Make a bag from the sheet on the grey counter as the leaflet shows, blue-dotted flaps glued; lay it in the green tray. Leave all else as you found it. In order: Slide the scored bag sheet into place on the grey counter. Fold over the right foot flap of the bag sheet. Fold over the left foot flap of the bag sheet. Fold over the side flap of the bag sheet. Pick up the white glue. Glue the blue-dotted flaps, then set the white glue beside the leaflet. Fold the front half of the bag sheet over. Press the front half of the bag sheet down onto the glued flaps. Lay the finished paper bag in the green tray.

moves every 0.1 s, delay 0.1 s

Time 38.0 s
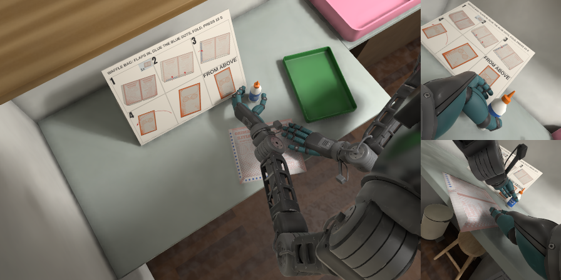C569 R585807355486598511422482560030t555604574i527644597m504653602r482645598e664724398 L540784402530528591595500469053t515489625i521421626m504422625r488421621e557734271

Lt500496500i500505500m500505500r500505500
L500501499t500496500i500505500m500505500r500505500
Lt500495500i500506500m500505500r500505500
R503506499 Lt500495500i500506500m500505500r500505500
Lt500494500i500506500m500505500r500505500
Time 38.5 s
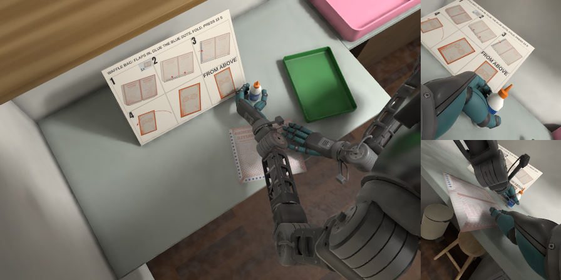C569 R585807355486598511422482560030t555604574i527644597m504654602r482645598e664723398 L541786404530528591595501469040t515484625i521428626m504429625r488429621e557734273

Lt500494500i500506500m500505500r500505500
Lt500494500i500506500m500505500r500505500
Rm500482516 Lt500498500i500506500m500503500r500502500
Lt500499499i500506499m500500499r500499500
Lt500494499i500502499m500502499r500501500
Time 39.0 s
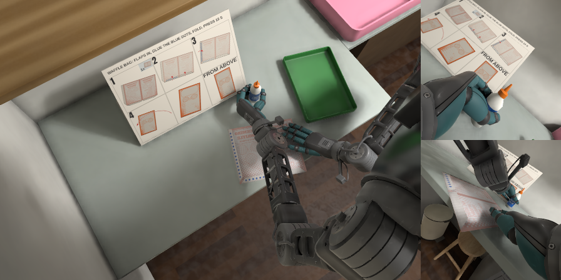C569 R585807355486598511422482560030t555604574i527644597m504654602r482645598e664723398 L541785404530528591595501469028t515480625i521438626m504435626r488434622e557734273

Lt501488498i500502499m500503499
Lt501484497i500505498m500504499
Lt501484497i500507498m500505499r500503499
Lt500486497m500505498
hold
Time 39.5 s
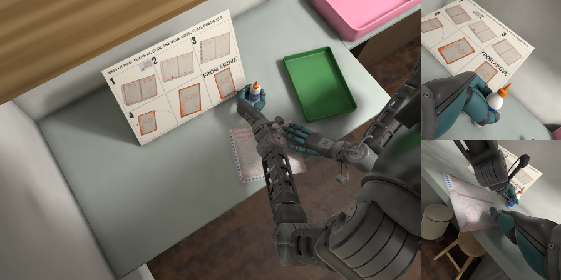C569 R585807355486598511422482560030t555604574i527644597m504653602r482645598e664723398 L541785404530528591595501469026t515477625i521438625m504435626r488434622e557734273

L501501499
L500502499500500499500
Rm501482515
hold
Rm501483515
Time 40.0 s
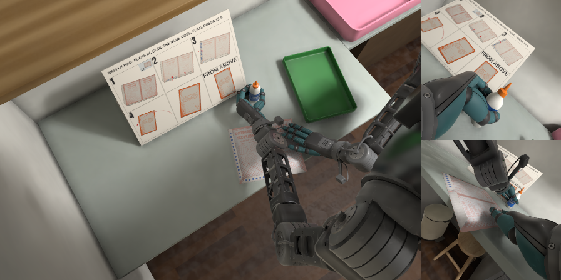C569 R585807355486598512422482560030t555604574i527644597m504653602r482645598e664723398 L541786404530527591595500469025t516477625i521438625m504435625r487434622e557733273

Rm501482515
L501496498
L501488498
Rm501483515 L502482495500502506500
L501481489500505515500t501494499i500503500m500502500
L501485482500508523500i500502500m500502500
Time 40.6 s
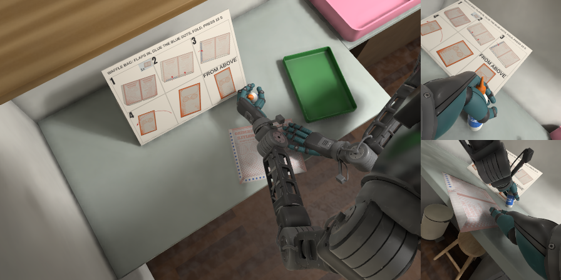C569 R585807356486598511422482560030t555604574i527644597m505653602r482645598e664723398 L541781403530530591594505467007t515464622i521444624m504440624r488437621e559734268

Rm500483516 L502489480500510526500t499503503i500500502m500502502r500504501
L502494487500507518500t499503502i500501501m500503501
Rm500481517 Lt499501502i500502501m500503501r500504500
Rm501482517 Lt500496500i500505500m500505500r500506500
Lm500505500r500506500
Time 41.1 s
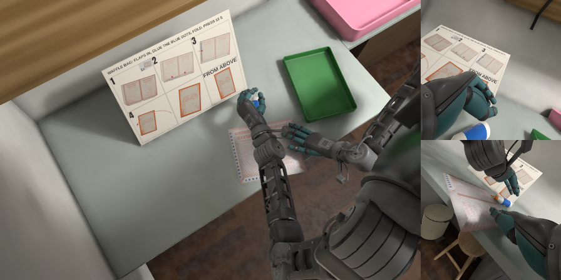C569 R585807355486598511422482560030t555604574i527644597m504653602r482645598e664723398 L542777396530539587585531457005t515465624i521446625m504444625r488441622e554733262

L500500499t500495500m500505500r500505500
Rm501483516 Lt500496500r500505500
R500500499500500500500m501482516 Lt500496500
Lt500498499i500502499m500501499
Rm501483514 Lt501494498i500505499m500502499
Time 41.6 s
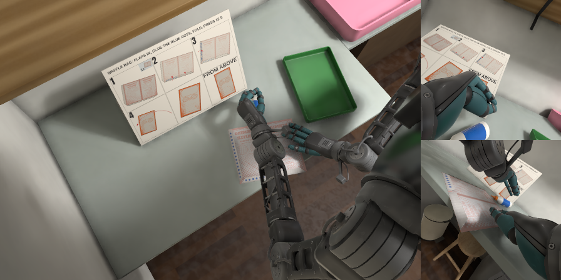C569 R585806356483598513423478560028t555604574i527644597m504649607r482645598e665724397 L542777396530539587585531457000t515460625i521449626m504449625r488449622e553733262

Rm501485512 Lt501490496i499507497m500503498
R503504499m501486511 Lt501489496i499507497
Rm501487510
Rm501488509 L500499500501506505500t501497499i500500499m500496501r499494501
Rm500490508 L500498499501512511500t500514501i501489501m500481503r500486501
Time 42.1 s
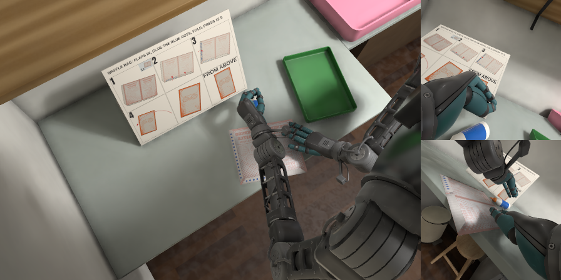C569 R585806356483598513423479560027t555604574i527644597m505648608r482645598e665724397 L542777396530539587585531457000t514458623i521449625m504451624r488449622e553733262

Rm500491508 L497497498502518517500t500527502i501475502m499474502r500474501
Rm500493506 L500498497502522520500t500529501i500475501m501475500r501474499
L498497497502525522500i499482499m501484499r500484498
Rm500493506 L499496496502525522500i499490498m501491499r500492498
Rm500494505 L499496496502525522500i500495499
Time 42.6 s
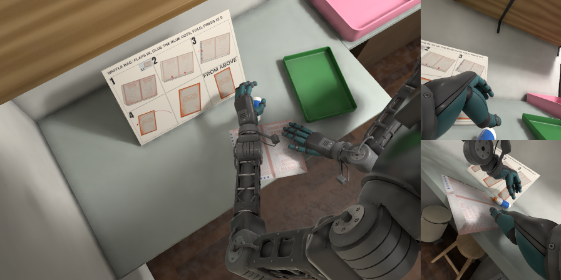C569 R585806355484598513423479560028t555604574i527644597m505649606r482645598e665724397 L542776395546550573546557432053t515488625i521420626m504419626r487419621e523722267

Rm500495505 L500496497502525521500
Rm500496504 L499496498502525521500
Rm500497503 L500497498502525522500
L501497498502525522500
Rm500497503 L501497498502525522500
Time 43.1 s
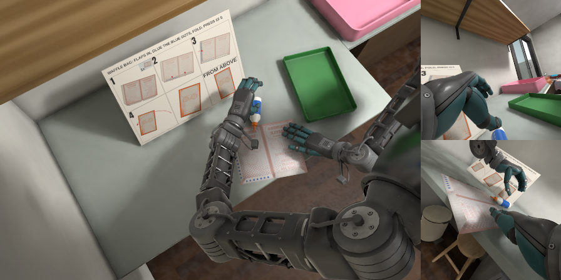C569 R585806355484598513423480560029t555604574i527644597m504651605r482645598e665724397 L542775393551566556495567426056t515489625i521418625m504417625r487417621e508709277

L501498498502525522500
Rm500497503 L502498498502525522500
L502499497502525522500
Rm500498503 L502501496502525522500
Rm500498503 L502504495502525521500
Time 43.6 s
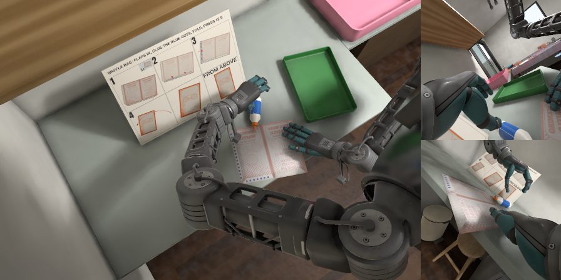C569 R585807355484598512423480560029t555604574i527644597m504652604r482645598e665724397 L542775390540584536436554446056t515489625i521418625m504417625r487417621e500690295

Rm500498502 L503506495502524521500
Rm500498502 L503507495502524522500
L503508495502524522500
Rm500498502 L502508495502525522500e507485521
Rm500498502 L502509494502524521500e507491515
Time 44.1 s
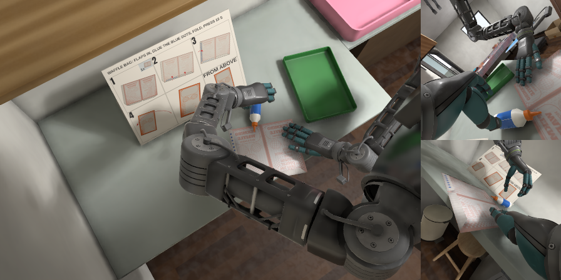C569 R585807355485598512423481560030t555604574i527644597m504653603r482645598e665724398 L542778387521594527406527479056t515489625i521418625m504417625r487417621e501680306

L503508494502522519500e506494512
Rm500498502 L503507495502519517500e505495510
L501504497501512511500e503497506
Rm500498502
L500500500500501501500
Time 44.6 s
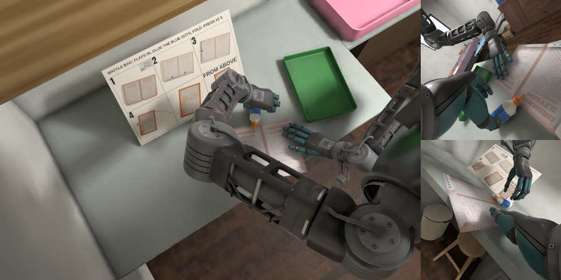C569 R585807355485598512422481560030t555604574i527644597m505653602r482645598e665724398 L542782385503597526400500510056t515489625i521418625m504417625r487417621e503677312

hold
L500501500t500495500i500504500m500504500r500504500
L500507500500499500500t500494500i500505500m500505500r500505500e502509498
L501515500i500505500m500505500r500505500e505518496
L501521500t500496500i500505500m500505500r500505500e508521497
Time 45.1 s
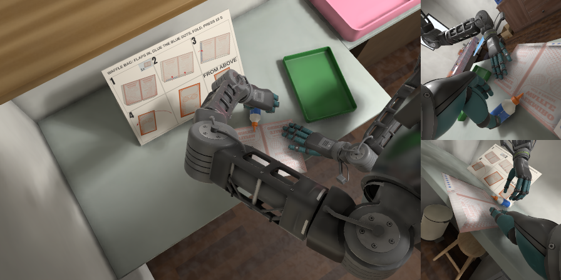C569 R585807355485598512422481560030t555604574i527644597m505653602r482645598e665724398 L543784385502597526400500509047t515484625i521423625m504422625r487422621e504681311

Rm499498502 L501522500t500496500i500505500m500505500r500505500
L500521501t500496500i500505500m500505500r500505500
L501520501500499500500t500496500i500505500m500505500r500504500
Rm499498503 L501514500t500501500i500505500m500505500r500504500
Li500505500m500505500r500504500
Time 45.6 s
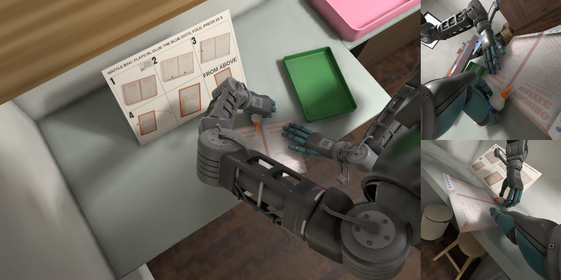C569 R585807355485598512422481560030t555604574i527644597m504653602r482645598e665724398 L543795385502597525400500509034t515480625i521430625m504430625r487429621e509689312

L500501500i500505500m500505500r500504500
Li500505500m500505500r500504500
Rm500498502 Li500505500m500505500r500504500
Li500505500m500505500r500504500
Lt501493499i500501499m500500499r500507500
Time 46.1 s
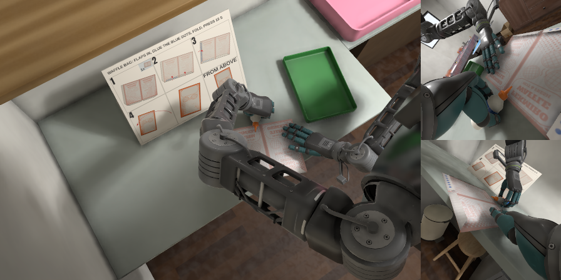C569 R585807355485598512422481560030t555604574i527644597m504653602r482645598e665724398 L543795385502597525400500509032t515483625i521437626m504436626r487435621e509689312

Lt501488498i500502499m500500499
Lt501484497i500504498m500501498
Lt500486498i500506498m500503499r500502499
Lt499488498
hold
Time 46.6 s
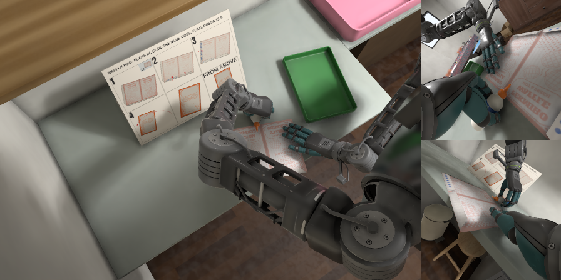C569 R585807355485598512422481560030t555604574i527644597m504653602r482645598e665724398 L543795385502597526400500509029t516480624i521436625m504436625r487438622e509689312

hold
hold
hold
L499499501
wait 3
R500502500 L500495500
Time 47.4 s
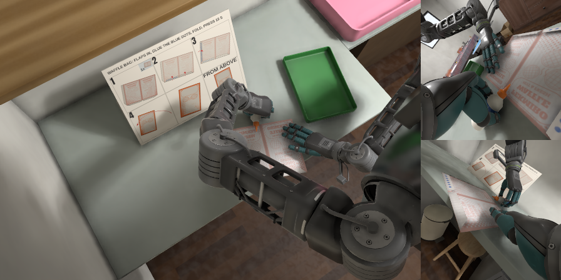C569 R585807355485598512422481560030t555604574i527644597m504653602r482645598e665724398 L543795386502597526400500509029t516480624i521436625m504436625r487438621e509689312

R501504499m500498502 L500490500t498488498r501502499
R502505498 L500485499
R503506498 L501484496502500500500
R503506498i500500499 L502483489508499501500e478489477
R503506497m500496505r500499500 L503485482515499502500e472492463
